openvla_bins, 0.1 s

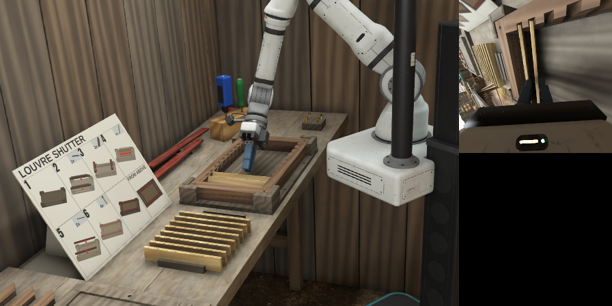R 53 40 1821, -18 95 -26, 33 31 89, 16. Base. Camera 769, -7 -93 -36

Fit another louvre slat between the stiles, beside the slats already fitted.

125 129 116 136 129 125 36 128 128 128
